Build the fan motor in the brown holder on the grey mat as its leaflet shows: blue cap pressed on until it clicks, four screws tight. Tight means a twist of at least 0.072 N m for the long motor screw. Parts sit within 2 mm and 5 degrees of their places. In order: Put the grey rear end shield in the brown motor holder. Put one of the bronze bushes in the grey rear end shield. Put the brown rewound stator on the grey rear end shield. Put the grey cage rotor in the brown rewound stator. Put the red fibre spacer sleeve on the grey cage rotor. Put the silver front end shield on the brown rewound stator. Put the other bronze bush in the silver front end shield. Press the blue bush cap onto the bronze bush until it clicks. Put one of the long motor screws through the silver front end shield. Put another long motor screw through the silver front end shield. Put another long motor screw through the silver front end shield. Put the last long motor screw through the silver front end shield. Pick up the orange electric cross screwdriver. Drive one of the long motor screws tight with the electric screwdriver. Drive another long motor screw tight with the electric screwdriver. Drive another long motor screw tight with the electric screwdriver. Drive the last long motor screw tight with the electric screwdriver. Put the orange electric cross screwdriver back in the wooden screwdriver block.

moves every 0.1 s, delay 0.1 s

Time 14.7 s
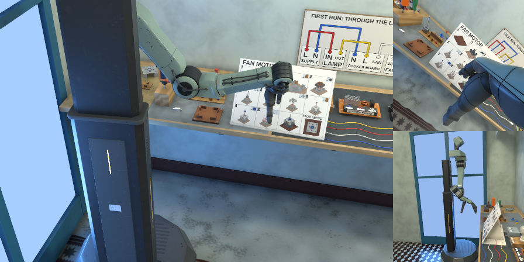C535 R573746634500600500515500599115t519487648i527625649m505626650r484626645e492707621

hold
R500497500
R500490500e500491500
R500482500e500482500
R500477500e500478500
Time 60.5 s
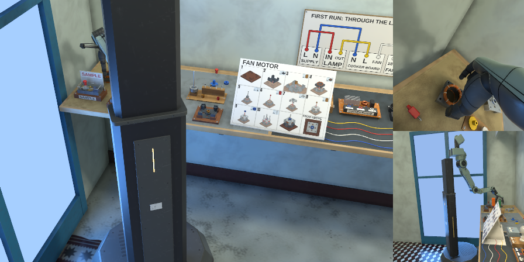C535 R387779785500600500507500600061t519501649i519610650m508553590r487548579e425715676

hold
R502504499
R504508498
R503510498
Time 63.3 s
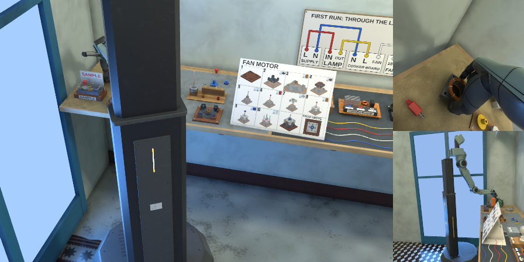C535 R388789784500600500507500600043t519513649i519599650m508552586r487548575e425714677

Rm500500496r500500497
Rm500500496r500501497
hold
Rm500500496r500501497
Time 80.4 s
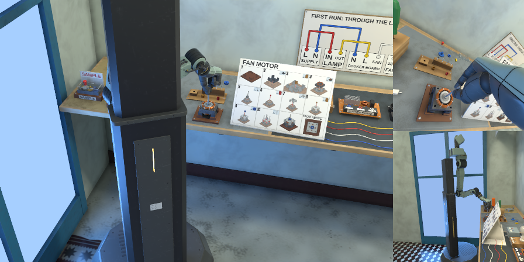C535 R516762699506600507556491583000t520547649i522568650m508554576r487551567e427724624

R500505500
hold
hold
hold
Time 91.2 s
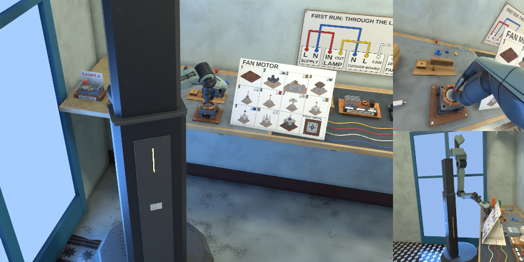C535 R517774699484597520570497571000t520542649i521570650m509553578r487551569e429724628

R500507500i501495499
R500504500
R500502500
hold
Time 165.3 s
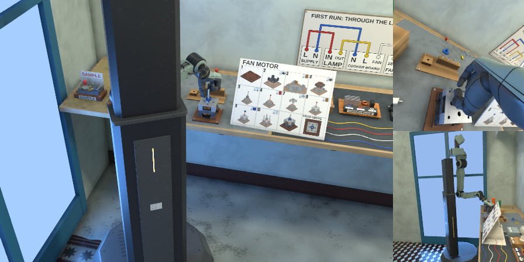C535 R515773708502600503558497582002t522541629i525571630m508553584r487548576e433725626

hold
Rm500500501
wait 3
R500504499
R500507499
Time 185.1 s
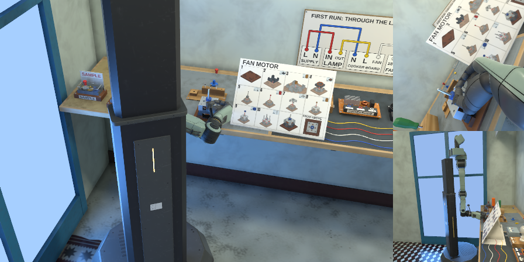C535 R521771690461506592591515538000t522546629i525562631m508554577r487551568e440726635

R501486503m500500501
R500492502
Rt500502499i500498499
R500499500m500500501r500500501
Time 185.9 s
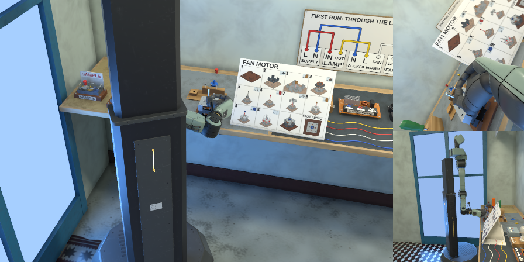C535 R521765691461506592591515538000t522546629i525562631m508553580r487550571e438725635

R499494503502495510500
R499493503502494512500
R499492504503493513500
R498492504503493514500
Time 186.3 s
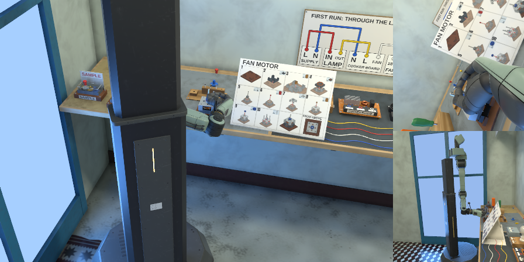C535 R520762692454497589585526545000t522546629i525562631m508553580r487551571e442726635

R498493504503493513500
R498493504503494512500
R499493503503495510500
R499495502502496508500
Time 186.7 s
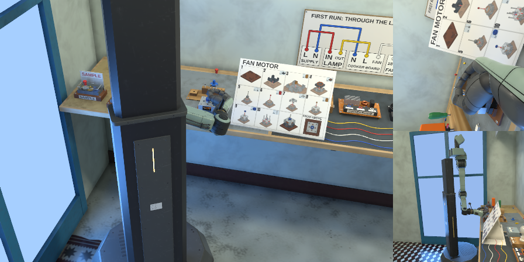C535 R519758694447482583573540555000t522546629i525562631m508553580r487551571e447726634

R499497501501497504500
R500499500500499501500
R500500500
hold
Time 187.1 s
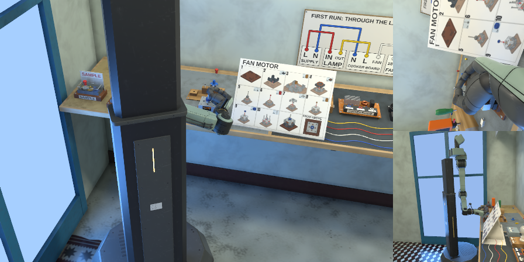C535 R519756695446477581568544559000t522546629i525562631m508553580r487551571e449725634

hold
R500501499501502498500
R500502499502505495500
R501503498504508493500
R501504498505510492500t501503499
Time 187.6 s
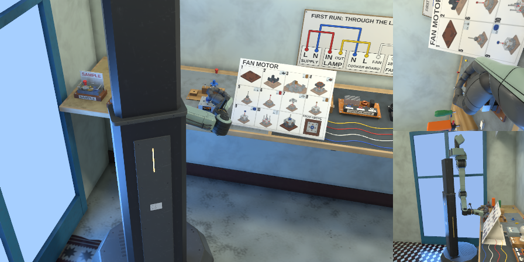C535 R519757694448477582571541557000t522546629i525562631m508553580r487551571e447726634

R501505498504511491500t501503498i501497498
R501504498504511490500t501504498m500500499r500500499
R500504498505511490500i501496498m500500497r500501498
R500505498505510491500t501505497r500501497
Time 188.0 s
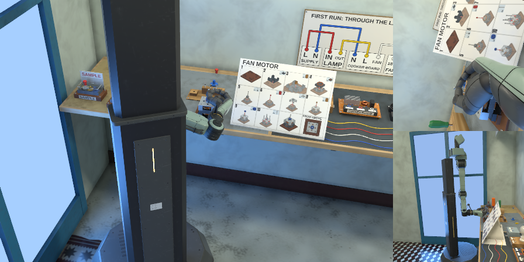C535 R520759694458478588584526547000t522546629i526562631m508553580r487550571e442726634

R501505498505510491500t501506497i501495497m500501497
R501505498504511491500
R501506498504511491500
R500508498504509492500i500495497
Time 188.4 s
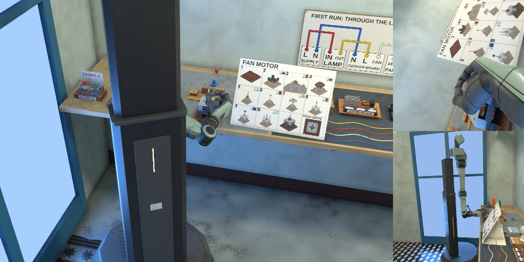C535 R521761693469478592594510534000t522546629i526562631m508554576r487551568e440725635

R500510499503506495500
R500510500502503497500
R500507500
R501502500500501500500
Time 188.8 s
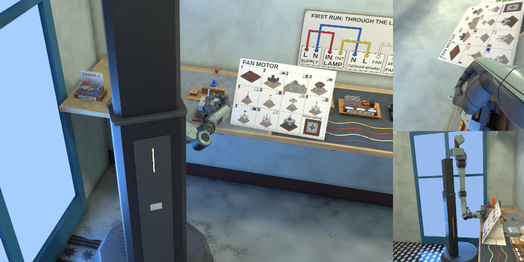C535 R521765692476476594597500525000t522546629i525562631m508554576r487551568e442726634

R500500500t501505498i501496498r500500499
Rt501503499i500498499
Rm500499502r500499501
R501501500m500499503r500499503
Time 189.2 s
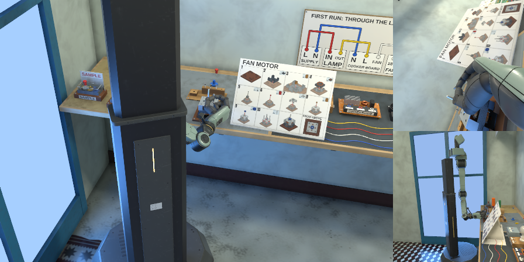C535 R521765692477475594597500524000t522546629i525562631m508554576r487551567e442726634

R501503500m500499503
R500503500m500500503r500500502
R499503500
R500503500
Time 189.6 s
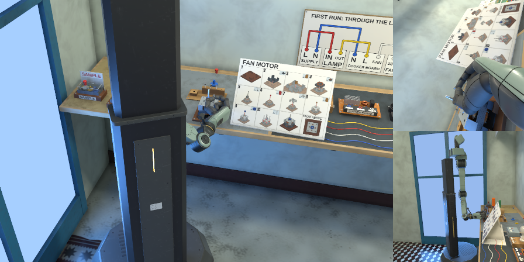C535 R521766692477475594597500524000t522546629i525562631m508553579r487550570e443726634

R500503500
R500503500
R500503500
hold
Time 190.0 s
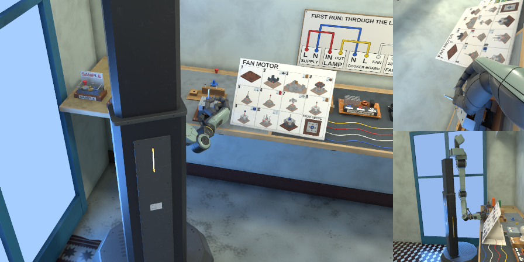C535 R521768692477475594597500524000t522546629i525562631m508553580r487551571e444726634

hold
hold
R500503500
R500505500
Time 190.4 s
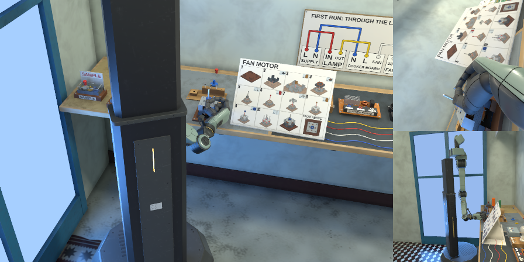C535 R521768692477476594597500524000t522546629i525562631m508553580r487551571e445726634

R500506500
R500507500
R500507500
R500507500
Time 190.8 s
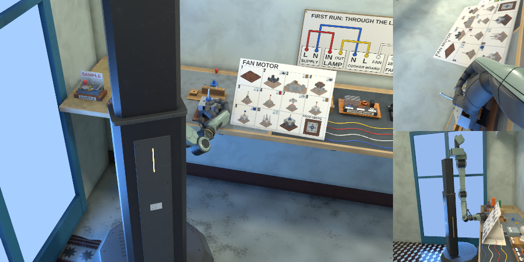C535 R521771692477475594597500524000t522546629i525562631m508553580r487551571e448725634

R500506500
R500505500
hold
hold
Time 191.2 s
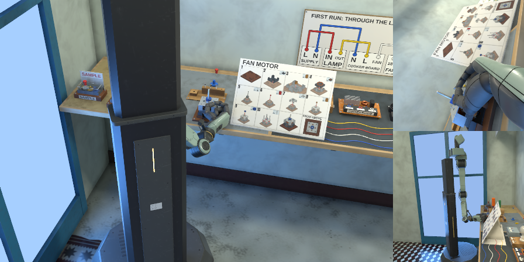C535 R521774692477475594597500524000t522546629i525562631m508553580r487551571e451725634

hold
R500501500
R500502500t501502499i500499499r500500501
R500502500t500501500
Rt500499500i500501500r500500499
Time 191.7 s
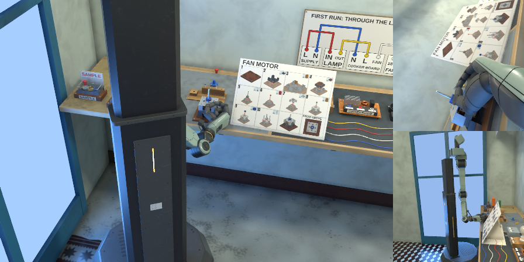C535 R521774692477475594597500524000t522546629i525562631m508553580r487551571e452725634

Rr500500499
Rt500498500i500501500
Ri500501500
Rt500496500i500503500
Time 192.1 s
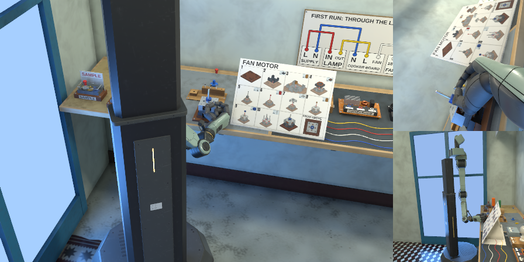C535 R521774692477475594597500524000t522545629i525563631m508553581r487551570e453725634

Rt500492501i499508500m500500502r500499503
Rt500490501i499509500m500498504r500498506
Rt500494500i499507500m500499506r500499506
Rt500499499m500500506r500499505
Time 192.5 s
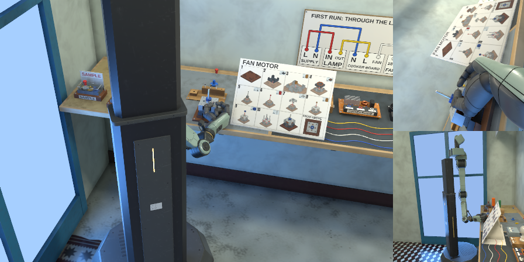C535 R521774692477476594597500524005t522538630i524570631m508553583r487549573e453725634

Rt500502499r500500503
Rt500503500m500501503r500500502
hold
R500499500t500502500r500500501
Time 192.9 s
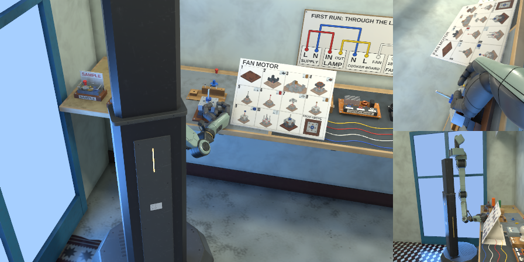C535 R521774692477475594597500524007t522537629i524574631m508553589r487549579e453725634

R500494500m499500501
R500489500
R500484500
R499481500
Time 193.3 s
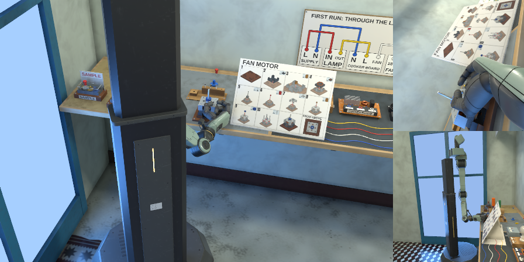C535 R522772692477476594597500524005t522539629i524574631m508553590r487549579e449725634

R500480500
R500480500
R500483500
R500487500
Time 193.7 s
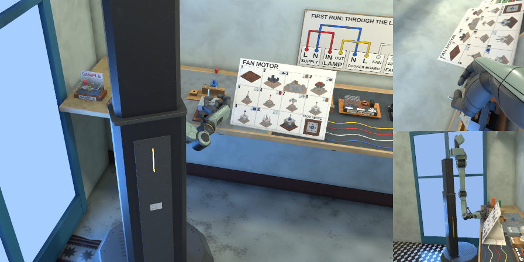C535 R521763693477476594597500524005t522539629i524574631m507553590r487549579e440726634

R500493500501500500500
hold
hold
hold
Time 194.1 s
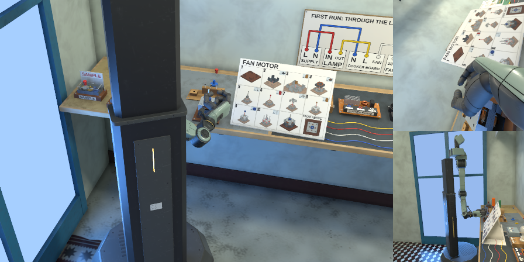C535 R521760693477475594597500524005t522539629i524574631m507553590r487549579e438725634

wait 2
Rt500496505i498505507
Rt500482516i496521517
Rt501468520i496539518
Rt500457512i497539509
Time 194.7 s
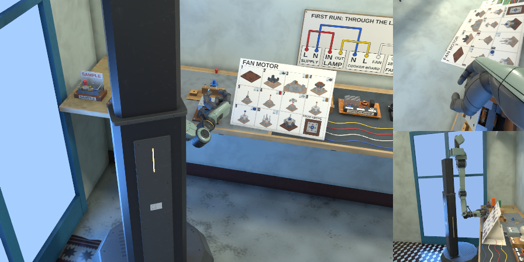C535 R521760693477475594597500524024t522528641i521589645m507553590r487549579e438725634

Rt499469504i500528500
Rt497482499
Rt497493498
Rt498497499
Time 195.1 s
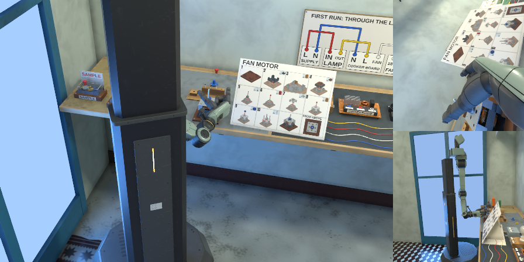C535 R521760693477475594597500524080t521489648i520624649m507553590r487549579e438725634

R500498500t499502501i500498501
R500493502498499499500t500506501i500495501
R500487504496499497500t500509501i500492501
R501482508494498495500t500510500i500490500
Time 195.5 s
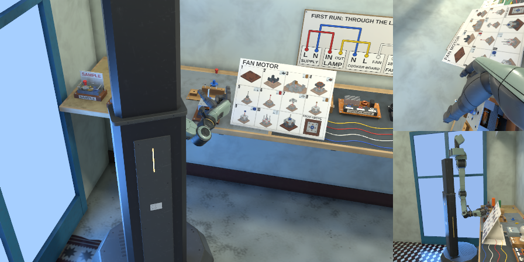C535 R522758693476478594597499525074t520492649i520619650m507553590r487549579e437725635

R502480511491497493500t500510500i500490500
R503480513489497492500t500510500i500490500
R502480514488496491500t500510500i500490500
R502481515488496491500t500511500i500490500
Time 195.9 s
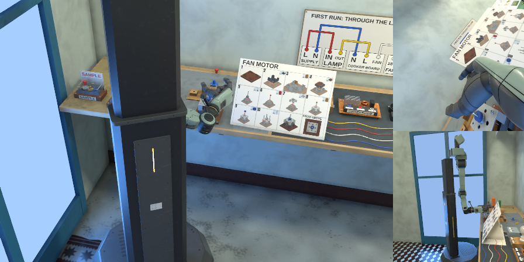C535 R522750698470495595595493530055t520505649i520606650m507553590r487549579e433725634

R503483516488496491500t500510500i500490500
R502484516487496490500t500510500i500489500
R502485515487497490500t500510500i500489500
R502486515488497491500t500509500i500489500
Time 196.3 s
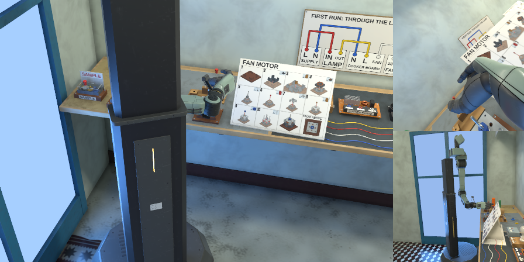C535 R523744705465518592591486538035t520518649i520592650m507553590r487549579e433725634

R502487516488496491500t500509500i500489500
R502488517488496490500t500510500i501489500
R502489517487496490500t500510500i500494500
R502490516487496491500t500502500
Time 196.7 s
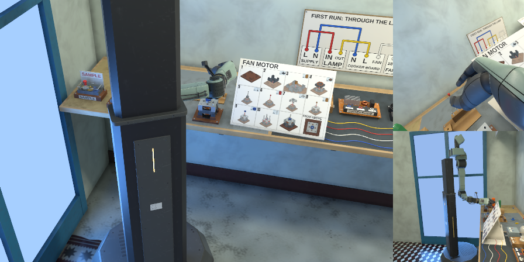C535 R524739712464540584586481547017t520530649i521579650m507553590r487549579e435725633

R502491516488496491500t500503499i500494499m501500498r500500499
R501493517488496491500t500501500i500498500m501500500r500499500
R501494517487496490500
R501495517487496490500t500504499i500497499m499500500
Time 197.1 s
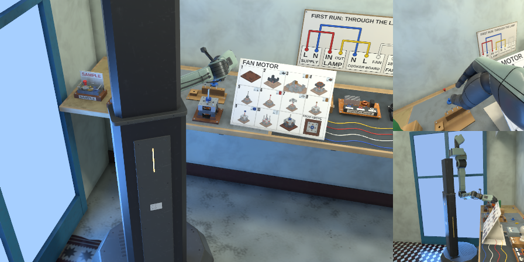C535 R525737719466561572580480556011t520533649i521575650m508553589r487548579e441726633

R501496517487496491500t500501500i500500499m499500500
R501497517488496491500t500501500i500499500r500501500
R501498518488496490500t500504499i500497499m500500499r500501499
R500501518487496490500t500508498i501493498m500500496r500500496
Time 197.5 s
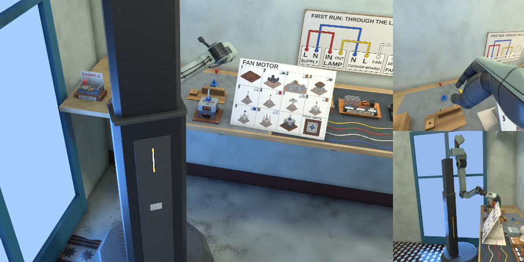C535 R525736726472578556574480565009t520535649i521574650m508553589r487548579e447725636

R500503518487496490500t500501500i500502500m500500501r500500501
R500505517488496491500i499505502m500500502r500500502
R501508517488496491500
R501512518487496490500
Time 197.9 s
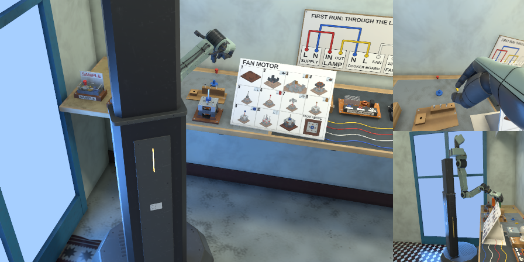C535 R526739733481591538567484573007t520538648i521575650m508553590r487548580e453725641

R500516518487496490500
R500523518488496490500
R500530517488496491500
R499539515489497492500
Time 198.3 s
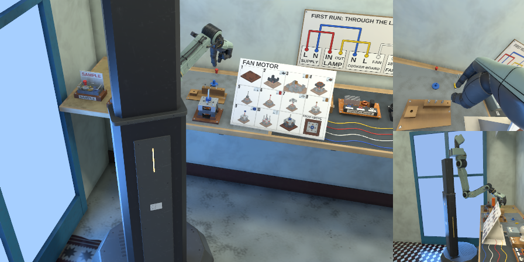C535 R527748740493598518560490579008t520537648i521576650m508553590r487549580e457724647

R500546513491497493500
R500548509494498495500
R500546505497499496500
R499538502
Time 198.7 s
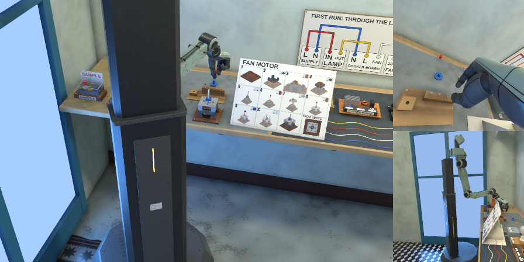C535 R527768745501600505556495583008t520537648i521576650m508553590r487549580e458723650

R499530500500500499500
R500521499
R500514499
R500507500
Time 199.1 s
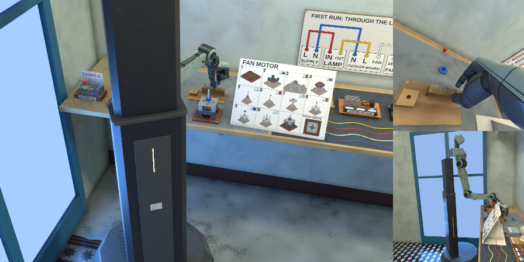C535 R527780745503600504556495583008t520537648i521576650m508553590r487549580e457723650

R500502500
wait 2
Ri500498499
Rt500504499i501494498m500500498r500500498
Rt500501500i500498500m501500500r500499500
